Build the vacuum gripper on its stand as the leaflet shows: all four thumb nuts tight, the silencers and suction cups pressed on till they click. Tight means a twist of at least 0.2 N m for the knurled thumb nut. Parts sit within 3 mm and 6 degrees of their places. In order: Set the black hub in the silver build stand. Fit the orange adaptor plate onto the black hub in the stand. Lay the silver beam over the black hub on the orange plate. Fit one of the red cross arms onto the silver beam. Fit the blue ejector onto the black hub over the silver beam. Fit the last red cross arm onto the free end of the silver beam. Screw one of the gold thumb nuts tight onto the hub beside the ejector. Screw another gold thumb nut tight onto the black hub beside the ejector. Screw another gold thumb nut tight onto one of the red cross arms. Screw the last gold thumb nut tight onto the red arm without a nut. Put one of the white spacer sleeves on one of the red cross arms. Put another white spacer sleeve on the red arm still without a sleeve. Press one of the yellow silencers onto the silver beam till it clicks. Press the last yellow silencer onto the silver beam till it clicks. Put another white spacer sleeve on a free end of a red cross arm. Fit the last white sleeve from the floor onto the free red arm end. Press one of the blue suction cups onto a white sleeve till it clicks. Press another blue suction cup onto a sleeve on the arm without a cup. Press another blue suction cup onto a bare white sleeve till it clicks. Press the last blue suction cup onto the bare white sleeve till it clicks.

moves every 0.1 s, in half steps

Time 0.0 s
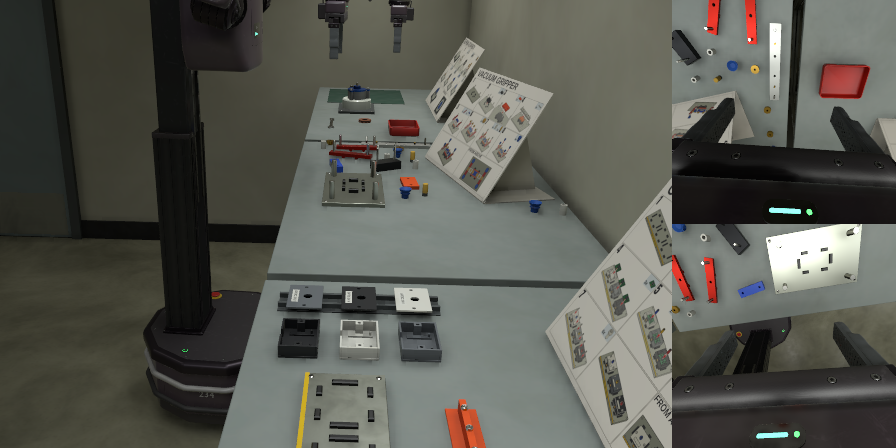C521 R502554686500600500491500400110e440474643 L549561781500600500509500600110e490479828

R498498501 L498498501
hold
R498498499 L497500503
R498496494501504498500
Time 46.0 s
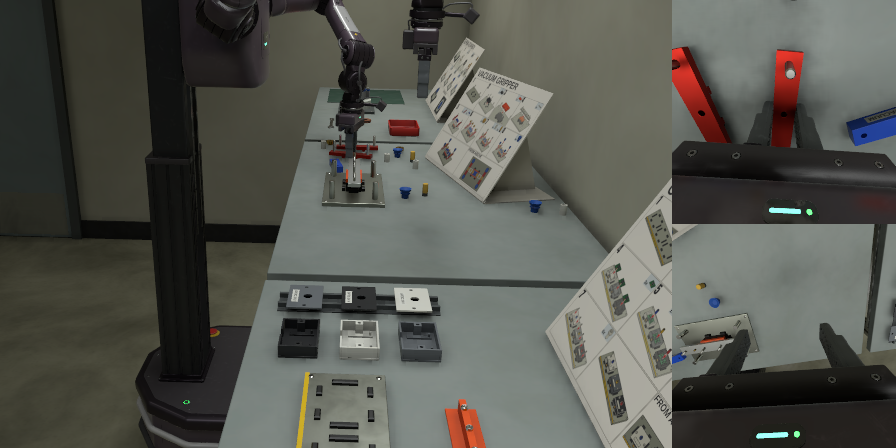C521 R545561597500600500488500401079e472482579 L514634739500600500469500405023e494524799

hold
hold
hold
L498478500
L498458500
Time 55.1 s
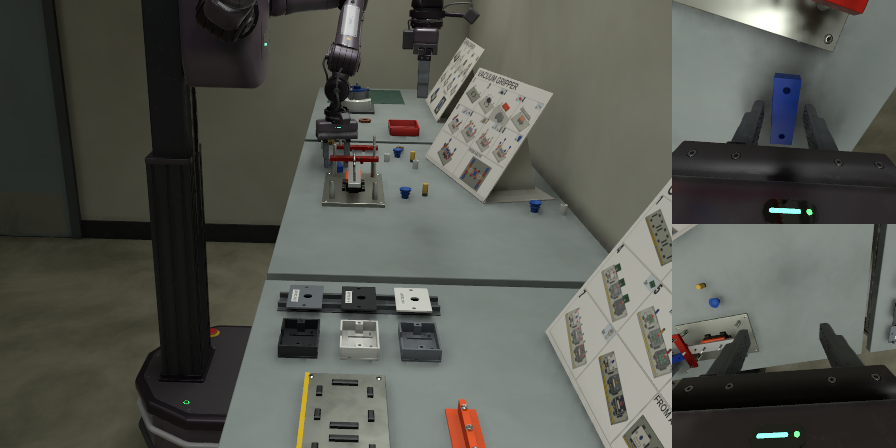C521 R545561597500600500488500401079e472483579 L503634711500600500401500485044e513521771

L498500500500500500460
L498498502500500500460
L498498502
hold
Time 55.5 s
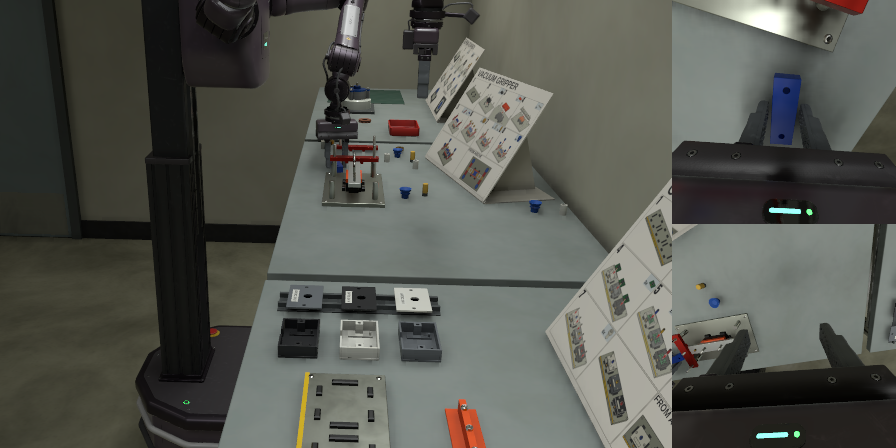C521 R545561597500600500488500401079e472483579 L503634711500600500401500485027e513521771

L498500500500500500466
hold
hold
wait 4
L498480502
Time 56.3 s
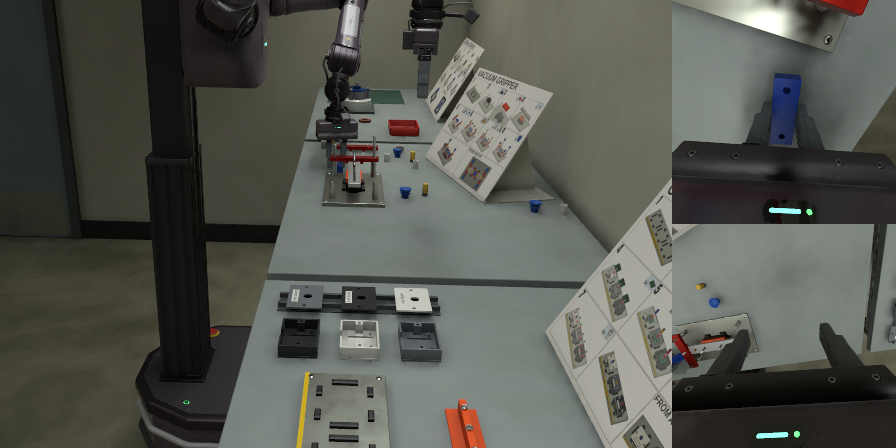C521 R545561597500600500488500401079e472483579 L503634711500600500401500485025e513521771

L498458502
L498446502
L498444500
L501452494
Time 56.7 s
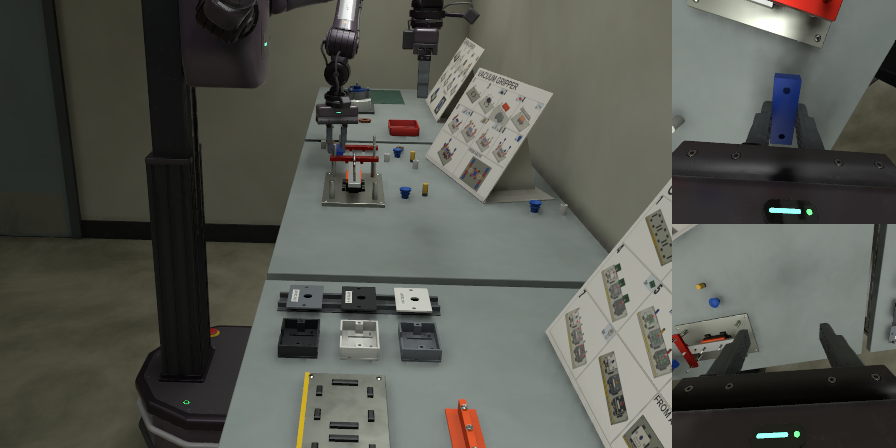C521 R545561597500600500488500401079e472483579 L503622711500600500401500485025e511514773

L505464487500502500500
L512466469
L521460451500502500500
L527456433500504500500
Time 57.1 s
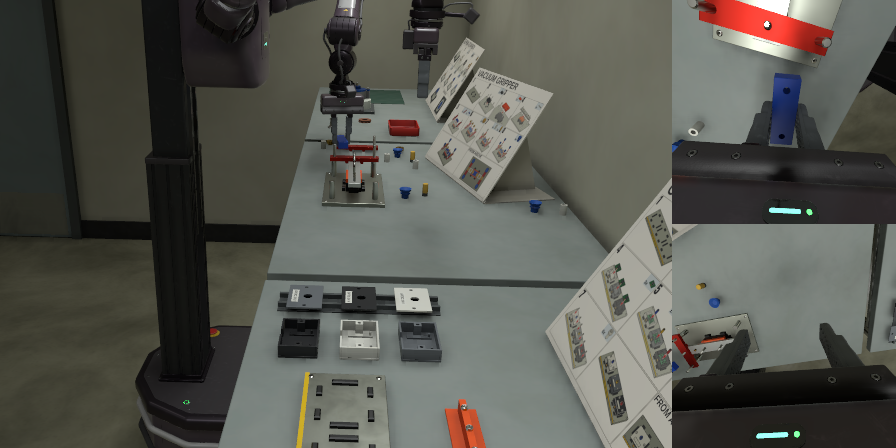C521 R545561597500600500488500401079e472483580 L507614703500600500401500486025e512510769

L531458424500508500500e513472436
L528468417500514500500
L520478410500516498500
L511486406498514498500
